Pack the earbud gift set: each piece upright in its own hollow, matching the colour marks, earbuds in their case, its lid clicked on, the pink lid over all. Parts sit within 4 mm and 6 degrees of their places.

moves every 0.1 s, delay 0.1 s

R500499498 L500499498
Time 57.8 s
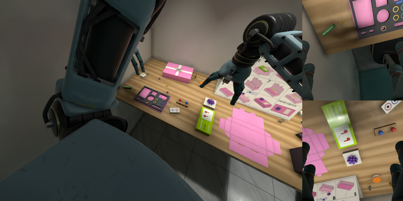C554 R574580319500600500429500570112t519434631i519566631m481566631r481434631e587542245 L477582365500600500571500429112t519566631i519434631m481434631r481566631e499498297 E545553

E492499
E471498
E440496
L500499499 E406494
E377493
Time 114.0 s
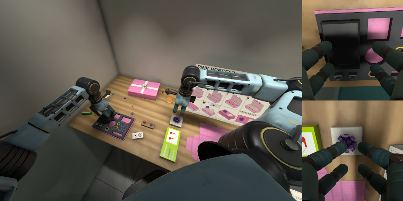C549 R541615329499600500535501593013t519485631i519514631m481515631r481485631e610554296 L437627328500600500591500458052t519533631i519465631m481465631r481534631e412573255 E471549

L556499467500534500500i500505500m500505500
L560500465499539500500t500494500i500510499m500510499r500490499
L560500465499541500500t500499500i500502500m500502500r500499500e509503505
L560500464499542500500e512501508
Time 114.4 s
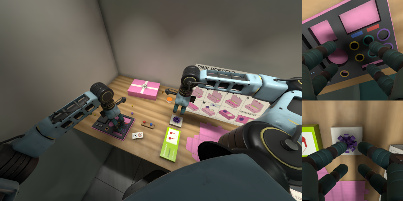C549 R541615329499600500536501593013t519485631i519514631m481515631r481485631e610554297 L456627317499600501567501426039t519528631i519472630m481472631r481527631e411576254 E471549

L560500465499541499500
L557501466499536499500
L551503470499529499500
L538505477499519499500
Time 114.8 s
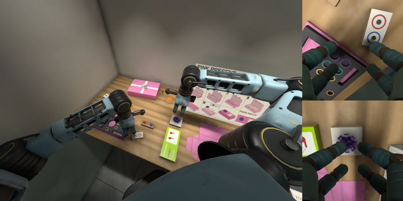C549 R541615329499600500536501593013t519485631i519514631m481515631r481485631e610554297 L476627306499600501527501404042t519529631i519471631m481471631r481529631e416576257 E471549

L525506485499511499500
L512505491500505500500
L504503496500502500500
hold
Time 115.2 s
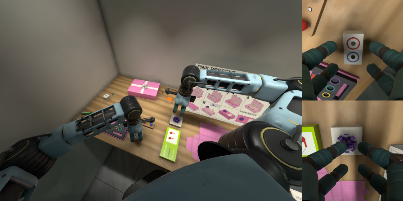C549 R540615329499600500536501593013t519485631i519514631m481515631r481485631e610554297 L484629301499600500514500401042t519529631i519471631m481471631r481529631e421578259 E471549

L500500499
hold
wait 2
L499504499
L499508498
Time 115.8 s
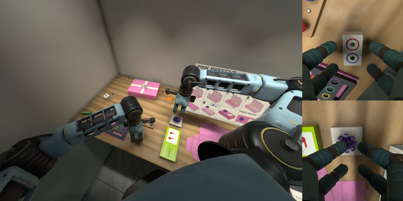C549 R540615329499600500535501593013t519485631i519514631m481515631r481485631e610554297 L484629301499600500513500401042t519529631i519471631m481471631r481529631e421578259 E471549

L499513498
L499514498
L499513499
L499509499
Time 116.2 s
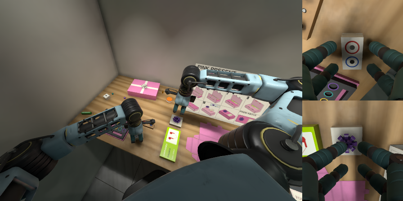C549 R540615329499600500535501593013t519485631i519514631m481515631r481485631e610554297 L484633301499600500513500401042t519529631i519471631m481471631r481529631e421580259 E471549

hold
hold
L500500499
hold
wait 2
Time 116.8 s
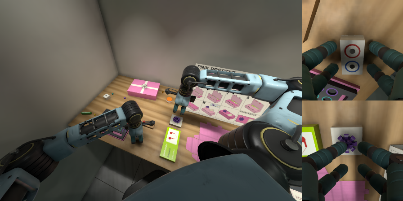C549 R540615329499600500535501593013t519485631i519514631m481515631r481485631e610554297 L484636301499600500513500401042t519529631i519471631m481471631r481529631e421581258 E471549

Lt500496500i500504500m500504500r500495500
L500500499
Lt500496500i500504500m500504500
Lt500496500i500504500m500504500r500495500
L499500499t500496500i500504500m500504500r500495500
Lt500496500i500504500m500504500
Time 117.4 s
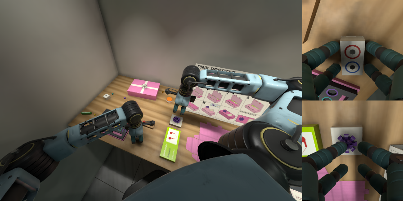C549 R540615329499600500535501593013t519485631i519514631m481515631r481485631e610554297 L484636301499600500513500401033t519525631i519475631m481475631r481524631e421581258 E471549

Lt500496500i500504500m500504500r500501500
Lt500498500i500504499m500505499r500495499
Lt500493498i500512496m500512496r500487496
Lt500489496i500519494m500518494r500479493
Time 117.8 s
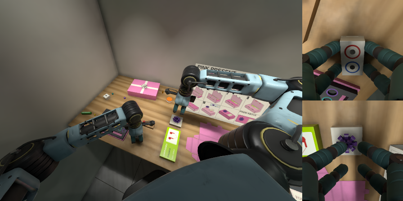C549 R540615329499600500535500593013t519485631i519514631m481515631r481485631e610554297 L484636301499600500513500401029t519522631i519477631m481477631r481523631e421581258 E471549

Lt500488495i500519493m500519493
L500499498t500489496
L500494498
L498487500500502500500
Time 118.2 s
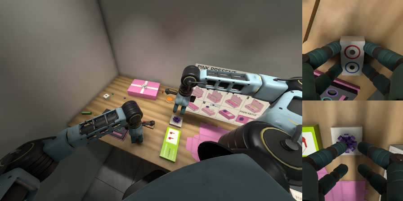C549 R540615329499600500535501593013t519485631i519514631m481515631r481485631e610554297 L484636301499600500513500401026t519521630i519478631m481478631r481521631e421581258 E471549

L491475510500508500500
L482467521500515500500
L470471536500522500500
L460482546500528500500e496477506
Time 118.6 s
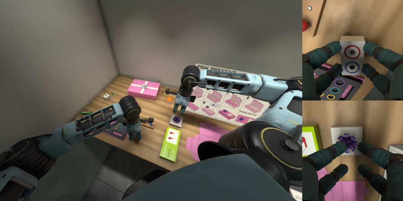C549 R540615329499600500535500593013t519485631i519514631m481515631r481485631e610554297 L481629304499600500506500400026t519521630i519478631m481478631r481521631e420577259 E471549

L457496550500528500500e500483505
L459505547501525500500e505486507
L471511534501518500500e508496505
L482514520501511500500e507500503
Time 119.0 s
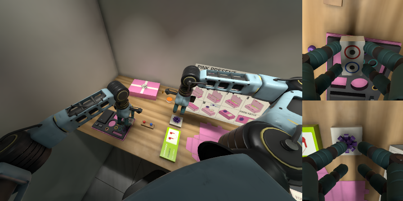C549 R541615329499600500535500593013t519485631i519514631m481515631r481485631e610554297 L468626320500600499474499403026t519521630i519478631m481478631r481521631e420571261 E471549

L492510508
L497506502
hold
hold
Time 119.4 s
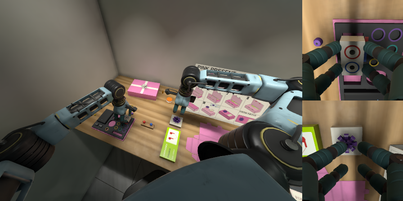C549 R541615329499600500535500593013t519485631i519514631m481515631r481485631e610554297 L463630326500600500465500406026t519521630i519478631m481478631r481521631e422571262 E471549

hold
L500501498
L501502498
L501503498
L501503498
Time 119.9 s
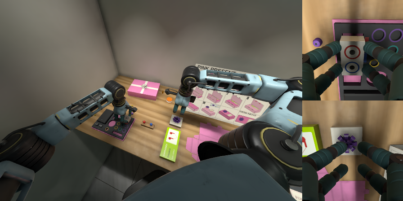C549 R541615329499600500535501593013t519485631i519514631m481515631r481485631e610554297 L463630326500600500465500406026t519521630i519478631m481478631r481521631e421572262 E471549

L500505498
L499507498
L499508499
L500507499
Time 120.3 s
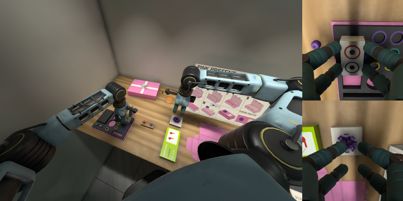C549 R541615329499600500535501593013t519485631i519514631m481515631r481485631e610554297 L464632326500600500465500406026t519521630i519478630m481478631r481521631e422572262 E471549

L500504499
hold
hold
Lt500492498i500514496m500514496r500486495
Lt500497500i500505499m500505499r500495499
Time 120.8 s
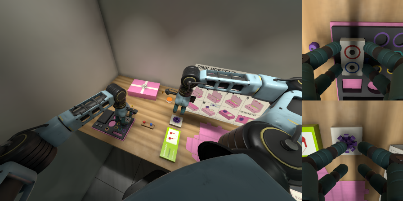C549 R541615329499600500535501593013t519485631i519514631m481515631r481485631e610554297 L464634326500600500465500406026t519521630i519478630m481478631r481521631e422573262 E471549

Lt500501500i500499500m500499500r500501500
Lt500503500i500497500m500497500r500503500
hold
hold
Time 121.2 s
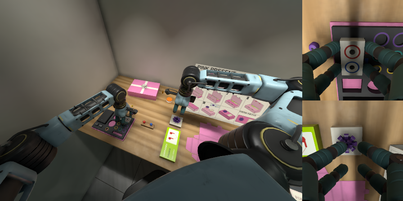C549 R541615329499600500536501593013t519485631i519514631m481515631r481485631e610554297 L464634326500600500465500406031t519523631i519476631m481476631r481523631e422573262 E471549

hold
L500497499r500501500
L501492498
L510481496499500497500r500502500
L521472493498500494500t500501500i500499500m500499500r500502500
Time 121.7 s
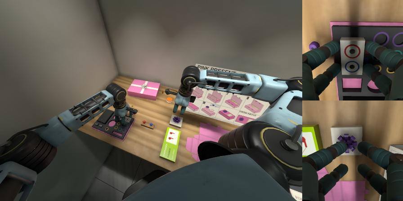C549 R541615329499600500535501593013t519485631i519514631m481515631r481485631e610554297 L464633326500600500465500406033t519524630i519475631m481475631r481524631e422573262 E471549

L540472489496500488500
L555479486494500483500
L565488483492501479500t500501500
L567493483491501478500
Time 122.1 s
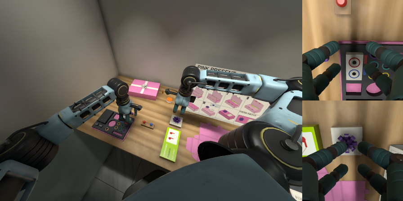C549 R541615329499600500535500593013t519485631i519514631m481515631r481485631e610554297 L473626324509600497465500406034t519525630i519474631m481474631r481526631e424572263 E471549

L564496483492500480500
L558499485493500483500e525511503
L544501488496500488500
L529504491498500492500
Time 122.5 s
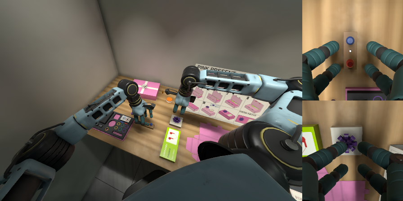C549 R540615329499600500536501593013t519485631i519514631m481515631r481485631e610554297 L498623318534593487465500406035t519526630i519474631m481474631r481526631e433577264 E471549

L515503495
hold
L501500498500500499500
hold
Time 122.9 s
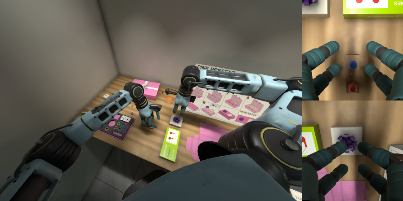C549 R540615329499600500536500593013t519485631i519514631m481515631r481485631e610554297 L506624316540590485465500406035t519526630i519474631m481474631r481526631e436578264 E471549

hold
L499501499t500496500i500504500m500504500r500496500
L499503499
L499507498
L500510498t500498500i500505499m500505499r500495499
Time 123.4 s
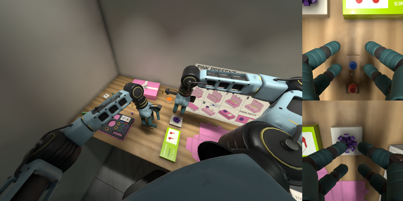C549 R540615329499600500535501593013t519485631i519514631m481515631r481485631e610554297 L506625316541590485464500407030t519523630i519477631m481476631r481523631e436579264 E471549

L500513498t500501500i500500501m500500501r500500501
L500514498t500496499i500507498m500507498r500493498
L499512499t500501500i500499500m500499500r500501500
L499508499t500500501i500499500m500499500r500501500
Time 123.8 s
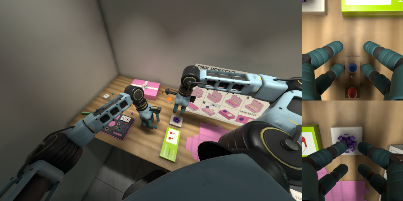C549 R540615329499600500535501593013t519485631i519514631m481515631r481485631e610554297 L506629316541590485465500407026t519522630i519480631m481480631r481520631e437580263 E471549

Li500497501m500497501r500503501
hold
L500500498
hold
hold
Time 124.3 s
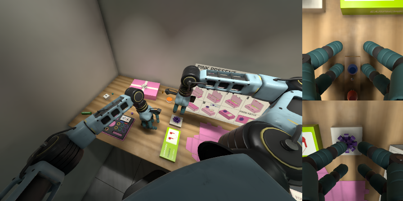C549 R540615329499600500535501593013t519485631i519514631m481515631r481485631e610554297 L506631316540590485464500407027t519522631i519479631m481479631r481521631e437581263 E471549

L500500499t500495500i500505500m500505500r500495500
hold
Lt500494500m500505500r500495500
Lt500494500i500505500m500505500r500495500
Lt500494500i500505500m500505500r500495500
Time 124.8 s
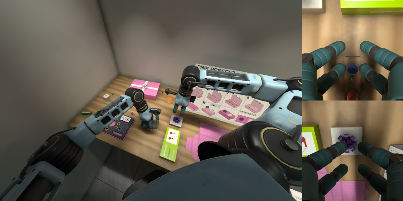C549 R540615329499600500535501593013t519485631i519514631m481515631r481485631e610554297 L506631316540590485464500407018t519517631i519483631m481483631r481517631e437581263 E471549

Lt500494500m500505500r500495500
Lt500494500i500505500m500499500r500500499
L499500499t500494500i500505500m500499500r500501500
Lt500495499i500505500
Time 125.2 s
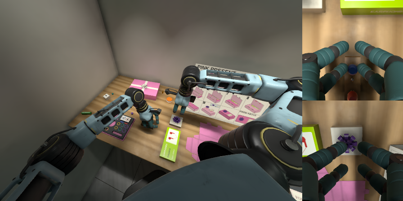C549 R540615329499600500535500593013t519485631i519514631m481515631r481485631e610554297 L506631316540590485464500407005t519509631i519488631m481485632r481515632e437581263 E471549

L499499499t500496500i500505500
L500496498t500498500i500505500
L498490499t500497499i500504498m500506498r500495498
L490480501t500496498i500506497m500508498r500493498
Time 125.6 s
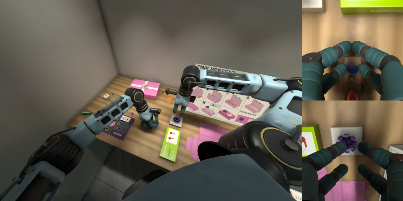C549 R540615329499600500535501593013t519485631i519514631m481515631r481485631e610554297 L506631316540590485465500407000t519505632i519492632m481484632r481516631e437581263 E471549

L479472504r500493498
L460473509t500496498
L444480513i500505498
L432490516
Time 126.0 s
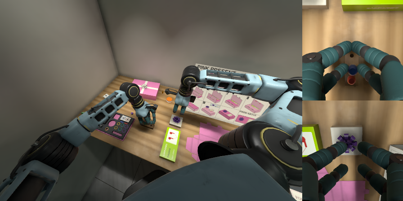C549 R540615329499600500535501593013t519485631i519514631m481515631r481485631e610554297 L500623317541590485465501407000t519505631i519492631m481486631r481514631e432579263 E471549

L429496516t500497499e474491494
L433500515e479490495
L440502513i500504498e484490497
L456505509
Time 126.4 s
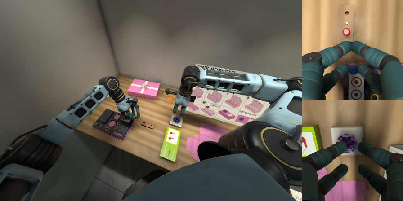C549 R541615329499600500535500593013t519485631i519514631m481515631r481485631e610554297 L477621323541590485465501406000t519505631i519492631m481486631r481514631e423576261 E471549

L471506506t500497498
L486505502
hold
Lt500498499
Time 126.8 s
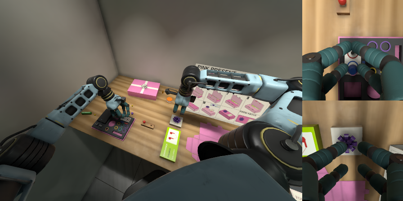C549 R541615329499600500535500593013t519485631i519514631m481515631r481485631e610554296 L465623326541590485464500407000t519505631i519492631m481486631r481514631e421574260 E471549

hold
Li500504498
hold
L500501499
L500502499
L500503499
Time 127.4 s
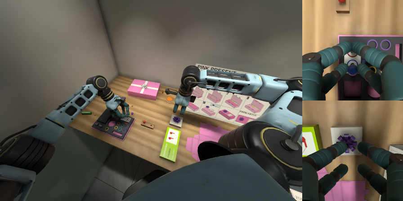C549 R541615329499600500535500593013t519485631i519514631m481515631r481485631e610554297 L464623326541590485464500407000t519505631i519492631m481486631r481514631e420574260 E471549

L500503499t500498499
L500507498
L500511498i500503498
L500513498
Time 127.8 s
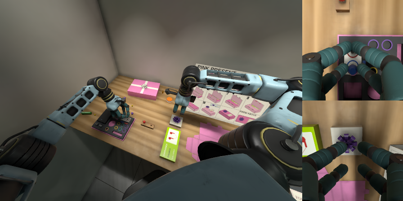C549 R541615329499600500535501593013t519485631i519514631m481515631r481485631e610554297 L464625326541590485464500407000t519505631i519492631m481486631r481514631e421575260 E471549

L500511499
L500507499
hold
hold
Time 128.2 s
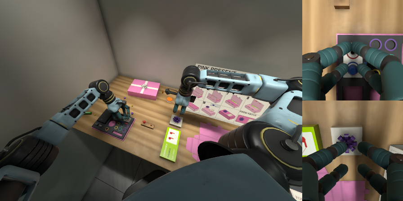C549 R541615329499600500535500593013t519485631i519514631m481515631r481485631e610554297 L464629326541590485464500407000t519505631i519492630m481487631r481514631e422576260 E471549

hold
Lt500502500i500500499m500503499r500496499
Lt500510500i500493500m500499499r500501499
Lt500514501i500489501m500495500r500504500
Lr500504500
Lm500496500r500504500
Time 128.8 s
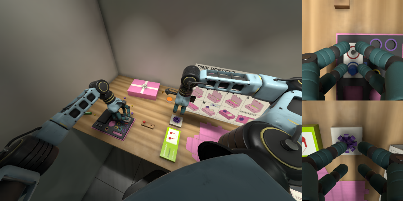C549 R541615329499600500536501593013t519485631i519514631m481515631r481485631e610554297 L464629326540590485465500407005t519510631i519489630m481485631r481515631e422576260 E471549

Lt500502500m500498500r500504501
hold
L500499498r500501500
L500496498r500499500
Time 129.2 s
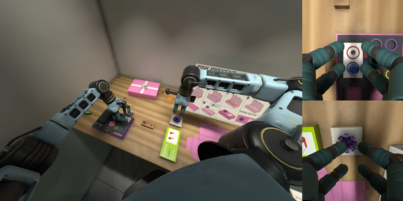C549 R541615329499600500535501593013t519485631i519514631m481515631r481485631e610554297 L464629326541590485465500407022t519519631i519481631m481481631r481519631e422576260 E471549

L501492498t500499500i500501500
L510485497
L522481494
L543483490
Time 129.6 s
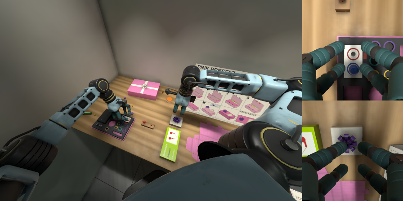C549 R541615329499600500535501593013t519485631i519514631m481515631r481485631e610554297 L466626326540590485465500406021t519518631i519482631m481481631r481518631e422576260 E471549

L558490487
L565496486
L561500486
L546502489e521501507
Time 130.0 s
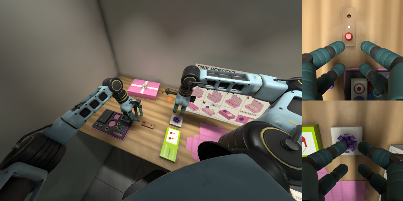C549 R541615329499600500536501593013t519485631i519514631m481515631r481485631e610554297 L482623323540590485465500407020t519518631i519482631m481481631r481518631e426577262 E471549

L531503492
L515503496
hold
hold
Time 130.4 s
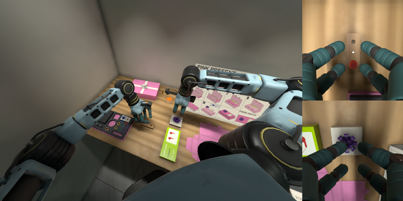C549 R540615329499600500536500593013t519485631i519514631m481515631r481485631e610554297 L496624320540590485464500407020t519518631i519482631m481481631r481518631e432577264 E471549

hold
L499504498t500503500i500497500m500497500r500503500
L499509497
L499514497i500497500r500503500
L499516498
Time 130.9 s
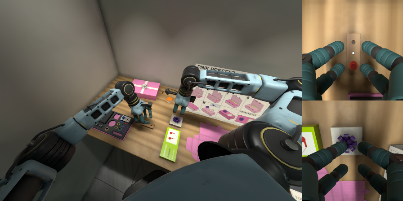C549 R540615329499600500535501593013t519485631i519514631m481515631r481485631e610554297 L496625320540590485465500407024t519520631i519480631m481479631r481520631e432578263 E471549

L499514498
L500510498500500500500
L500505498
hold
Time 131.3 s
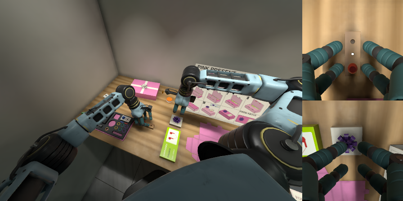C549 R540615329499600500535501593013t519485631i519514631m481515631r481485631e610554297 L496630319541590485464500407026t519521631i519479631m481478631r481521631e433580263 E471549

hold
hold
L499500499t500494500i500505500m500505500r500494500
hold
Lt500494500m500505500
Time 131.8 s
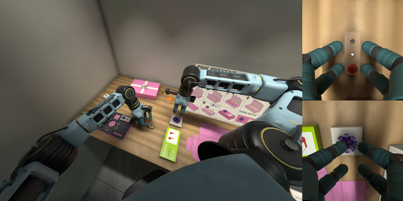C549 R540615329499600500535501593013t519485631i519514631m481515631r481485631e610554297 L496631320541590485465500407022t519518631i519480631m481480631r481519631e433580263 E471549

L500500499t500494500i500505500m500505500r500494500
Lt500494500i500505500m500505500r500494500
Lt500494500i500505500m500505500r500494500
Lt500494499i500505500m500501499r500500499
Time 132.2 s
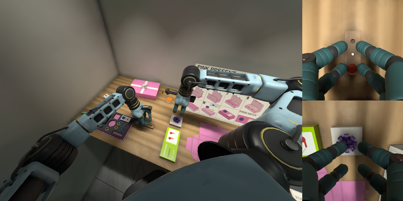C549 R540615329499600500535500593013t519485631i519514631m481515631r481485631e610554297 L496631320541590485465500406008t519511631i519486631m481485632r481514632e433580263 E471549

Lt500494499i500505500m500500499r500500499
Lt500496500i500505500
Li500505500
L500496498i500505500
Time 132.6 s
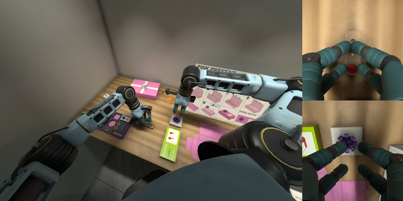C549 R540615329499600500535501593013t519485631i519514631m481515631r481485631e610554297 L496631320541590485465500406000t519505631i519491631m481484631r481515631e433580263 E471549

L499491499t500498498i500504498m500505498r500495498
L494480500t500496498i500504497m500506498r500494498
L486471501i500504497
L468472504t500497499
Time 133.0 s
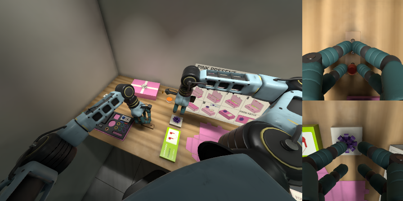C549 R540615329499600500535501593013t519485631i519514631m481515631r481485631e610554297 L495629320541590485465500406000t519505631i519492631m481485631r481514631e432579263 E471549

L451480507
L443491508
L446499507
L460504505
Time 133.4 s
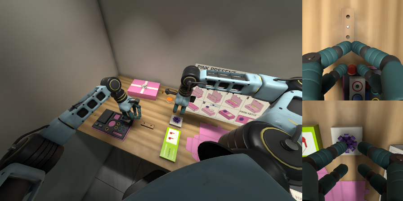C549 R540615329499600500535501593013t519485631i519514631m481515631r481485631e610554297 L482621322541590485465500406000t519504631i519492631m481485631r481513631e425576262 E471549

L475506503500499500500
L488505500
L495503499
hold
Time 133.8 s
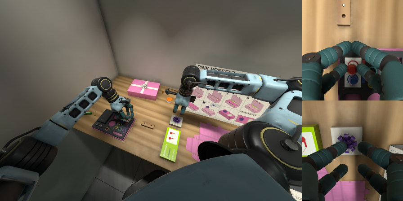C549 R541615329499600500535501593013t519485631i519514631m481515631r481485631e610554297 L471623324541590485465500406000t519504631i519492631m481485631r481513631e421576260 E471549

Lt500498499
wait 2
L500500498
L499502498i500504499
L499503498t500498499
L499503498
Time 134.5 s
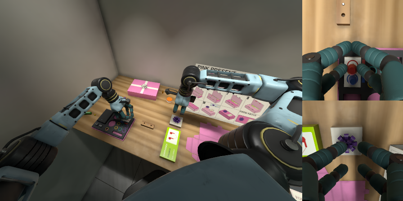C549 R541615329499600500535501593013t519485631i519514631m481515631r481485631e610554297 L470623323541590485465500406000t519505631i519492631m481485631r481513631e421577260 E471549

L500507498i500504498
L500511498
L500513498e501501500
L500511499
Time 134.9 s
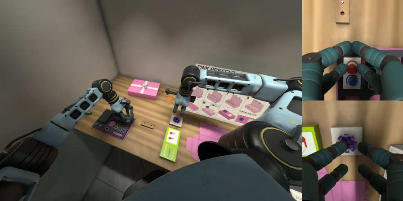C549 R541615329499600500535500593013t519485631i519514631m481515631r481485631e610554297 L470626323541590485465500406000t519505631i519492631m481485631r481513631e421578259 E471549

L499506499
hold
hold
hold
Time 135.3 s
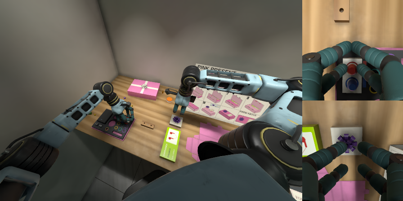C549 R541615329499600500535501593013t519485631i519514631m481515631r481485631e610554297 L470629323541590485465500406000t519505631i519492631m481485631r481513631e421578259 E471549

Rt500495500i500506500m500505500r500495500 Lt500500499i500502499m500504499r500496499
Lt500506500i500497500m500501500r500500499
Lt500512500i500491500m500498500r500503500
Lt500513500i500489500m500497500r500505500
Lt500509500m500497500
